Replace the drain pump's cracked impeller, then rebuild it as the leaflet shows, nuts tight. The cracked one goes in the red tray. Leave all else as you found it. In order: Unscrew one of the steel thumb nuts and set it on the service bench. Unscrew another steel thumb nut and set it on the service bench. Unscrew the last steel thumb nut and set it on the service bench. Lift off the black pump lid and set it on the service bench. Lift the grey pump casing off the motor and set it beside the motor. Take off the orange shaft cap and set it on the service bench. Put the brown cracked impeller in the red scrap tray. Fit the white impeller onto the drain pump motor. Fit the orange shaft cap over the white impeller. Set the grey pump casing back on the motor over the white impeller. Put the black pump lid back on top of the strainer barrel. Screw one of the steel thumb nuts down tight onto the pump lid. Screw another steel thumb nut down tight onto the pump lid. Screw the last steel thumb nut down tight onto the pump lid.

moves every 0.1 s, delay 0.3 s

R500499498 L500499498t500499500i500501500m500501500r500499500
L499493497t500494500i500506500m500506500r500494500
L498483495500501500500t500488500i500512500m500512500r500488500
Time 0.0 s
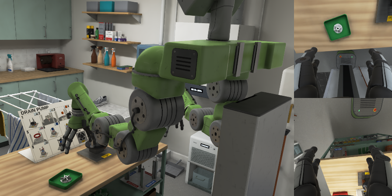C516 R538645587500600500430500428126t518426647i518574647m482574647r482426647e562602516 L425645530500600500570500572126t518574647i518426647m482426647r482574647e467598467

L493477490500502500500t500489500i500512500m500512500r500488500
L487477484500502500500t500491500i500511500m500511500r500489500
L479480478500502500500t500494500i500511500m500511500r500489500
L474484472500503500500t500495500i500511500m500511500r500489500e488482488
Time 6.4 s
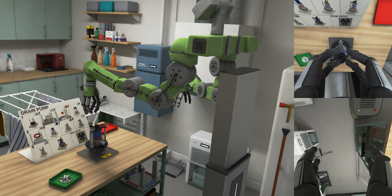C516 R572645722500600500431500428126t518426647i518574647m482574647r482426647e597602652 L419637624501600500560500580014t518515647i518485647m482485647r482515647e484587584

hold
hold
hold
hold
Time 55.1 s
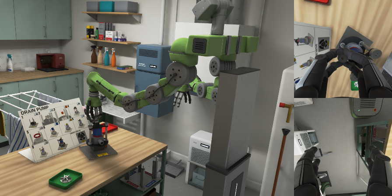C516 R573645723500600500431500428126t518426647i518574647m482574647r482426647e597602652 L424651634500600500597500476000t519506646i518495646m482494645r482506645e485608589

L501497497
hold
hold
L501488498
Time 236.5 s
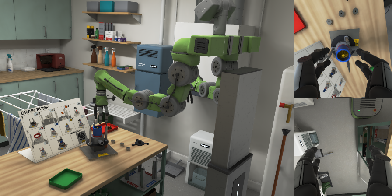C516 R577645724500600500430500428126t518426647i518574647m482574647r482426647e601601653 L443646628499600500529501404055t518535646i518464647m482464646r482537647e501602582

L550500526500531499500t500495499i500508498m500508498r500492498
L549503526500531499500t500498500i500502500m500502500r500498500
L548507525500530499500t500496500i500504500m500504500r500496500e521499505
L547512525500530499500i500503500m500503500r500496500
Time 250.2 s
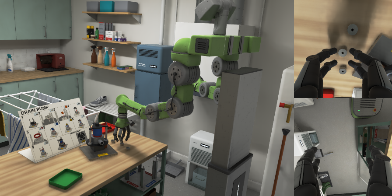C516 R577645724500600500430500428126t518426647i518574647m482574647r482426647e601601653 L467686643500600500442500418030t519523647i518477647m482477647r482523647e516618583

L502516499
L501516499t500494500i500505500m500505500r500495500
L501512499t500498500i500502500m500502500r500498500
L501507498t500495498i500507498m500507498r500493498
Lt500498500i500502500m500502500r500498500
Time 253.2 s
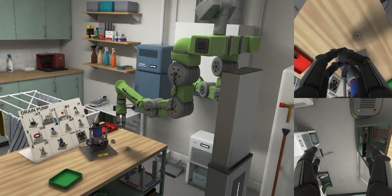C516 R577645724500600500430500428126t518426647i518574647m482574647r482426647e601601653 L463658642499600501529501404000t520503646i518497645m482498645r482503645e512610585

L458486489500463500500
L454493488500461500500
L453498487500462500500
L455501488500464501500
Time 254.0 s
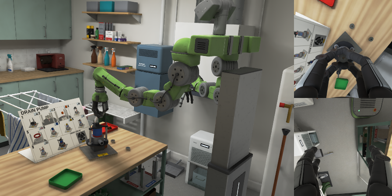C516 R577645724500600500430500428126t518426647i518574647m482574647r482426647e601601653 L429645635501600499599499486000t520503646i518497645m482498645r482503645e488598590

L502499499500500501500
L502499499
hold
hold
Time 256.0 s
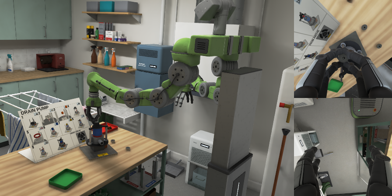C516 R577645724500600500430500428126t518426647i518574647m482574647r482426647e601601653 L424652633500600500599500486000t520503646i518497646m482498645r482504646e487601589

L502500499500556500500i500516492
L502500499500556500500
L502500499500555500500
L501500499499555500500
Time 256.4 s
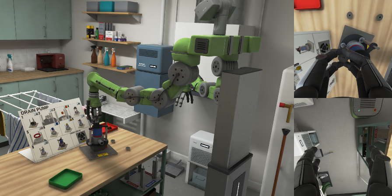C516 R577645724500600500430500428126t518426647i518574647m482574647r482426647e601601653 L424652633500600500558500419000t520502645i518496646m482498644r482504646e487598589

L501500499499555500500
L501500498500556500500e499488501
L501500498500556500500
L501500498500555500500m500512494
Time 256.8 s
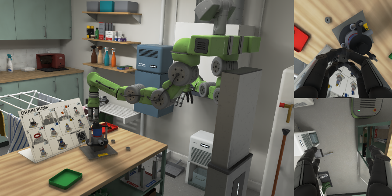C516 R577645724500600500430500428126t518426647i518574647m482574647r482426647e601601653 L424652634500600500480500402000t520502645i518496646m482498644r482505646e487595589

L501500499500555500500
L500500499500555500500e499497501
L500500499500556500500i500516492e499502501
L500500499501556500500
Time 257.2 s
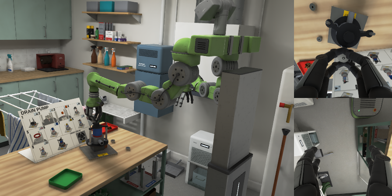C516 R577645724500600500430500428126t518426647i518574647m482574647r482426647e601601653 L424652634500600500409500457000t520502645i518496646m482498644r482505646e488591589

L500500499501555500500i500516492
L500500499500555501500
L500499499500556501500i500517491r500484492
L500499499500556500500
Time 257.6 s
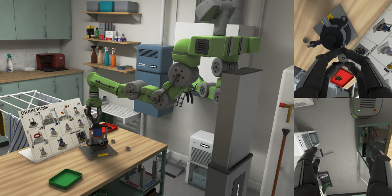C516 R577645724500600500430500428126t518426647i518574647m482574647r482426647e601601653 L424652633500600500407500538000t520501645i518495647m482498645r482505646e488590589

L500499499500555500500m500513494
L500499500501555500500
L500499500501556500500i500518491
L500499499500556500500m500513493
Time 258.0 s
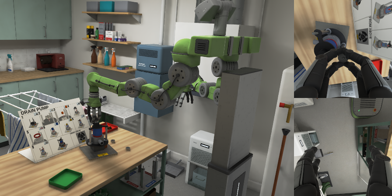C516 R577645724500600500430500428126t518426647i518574647m482574647r482426647e601601653 L424652633500600499465501594000t520501645i518495647m482498645r482505646e488586589

L500500499500555500500t498492496
L501500500501555500500r500483491
L501499500501555500500
L501499500500552500500
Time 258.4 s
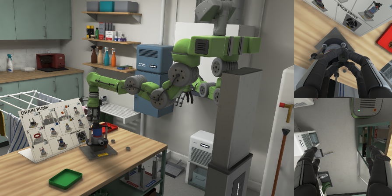C516 R577645724500600500430500428126t518426647i518574647m482574647r482426647e601601653 L424652633500600500546500589000t520501645i518495647m482499645r482505646e487583589

L501499500500533500500i500519490
L501499500500512500500
hold
hold
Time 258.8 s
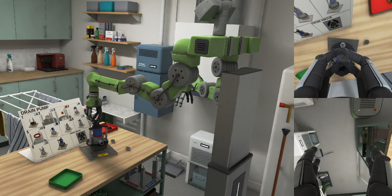C516 R577645724500600500430500428126t518426647i518574647m482574647r482426647e601601653 L424652633500600500587500549000t520501645i518494647m482499645r482505646e488583589

L501501500500500500500r500484492e499504501
L501501500500497500500t499497497i500512493m500507496r500490494
L501501500500478500500t499507500i500500497m500495500r500501498
L501501500500456500500t499513502i500491500m500487502r500509501
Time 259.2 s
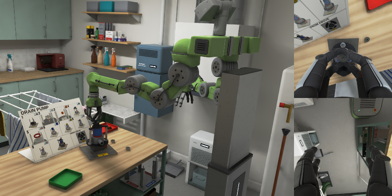C516 R577645724500600500430500428126t518426647i518574647m482574647r482426647e601601653 L424652633500600500588500547000t520501645i518495647m482499645r482505646e488584589

L501500500501446500500t499513502i500488501m500486502r500512502
L501499500500444500500t499510502i500488502m500487502r500513502
L501499499500443500500t500504500i500492501m500493501r500509501
L501499499500444500500t500501500i500498500m500499500r500502500
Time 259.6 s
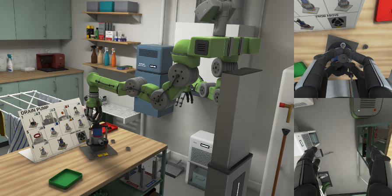C516 R577645724500600500430500428126t518426647i518574647m482574647r482426647e601602653 L424653633500600500553500585007t519512646i518490646m482489646r482510646e488588589

L501500498500445500500t500499500i500501500m500502500r500499500
L501499498500445500500r500497500
L501499498500444500500t500499500
L501499499500445500500i500501500
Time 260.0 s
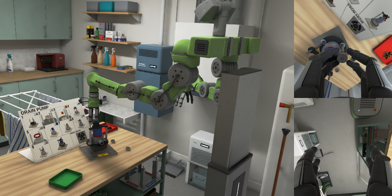C516 R577645724500600500430500428126t518426647i518574647m482574647r482426647e601602653 L424653634500600500473500596017t518516647i518483647m482484647r482517647e488592589

L501500499500445500500
L501500499500445500500
L501499499500444500500
L501499499500444500500
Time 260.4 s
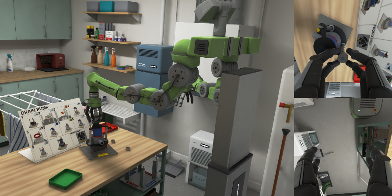C516 R577645724500600500430500428126t518426647i518574647m482574647r482426647e601602653 L424652633500600500411500545014t518515647i518485647m482485647r482515647e488597589

L501499499500445500500
L501499499500445500500
L501499499500445500500
L501500499500445500500
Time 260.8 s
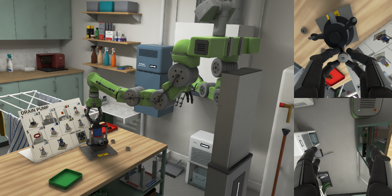C516 R577645724500600500430500428126t518426647i518574647m482574647r482426647e601602653 L424652633500600500411500455014t518515647i518485647m482485647r482515647e487600589

L501499499500444500500
L501499499500445500500
L501499499500445500500
L501499499501444500500
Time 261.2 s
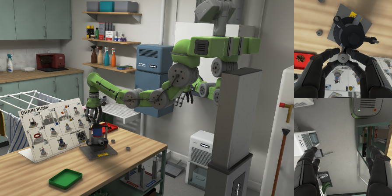C516 R577645724500600500430500428126t518426647i518574647m482574647r482426647e601602653 L424653633500600500464500407014t518515647i518485647m482485647r482515647e487603590

L501499499500445500500
L501500498500445500500
L501499499500444500500
L501499499501444500500
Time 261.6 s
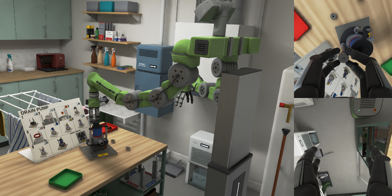C516 R577645724500600500430500428126t518426647i518574647m482574647r482426647e601602653 L424653633500600499553500415014t518515647i518485647m482485647r482515647e486605590

L501500499500445500500
L501500498500449500500
L501499499500468500500
L501499499500488500500
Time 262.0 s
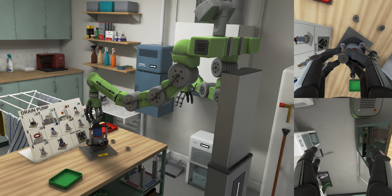C516 R577645724500600500430500428126t518426647i518574647m482574647r482426647e601602653 L424653634500600500598500481014t518515647i518485647m482485647r482515647e486607590

hold
hold
hold
hold
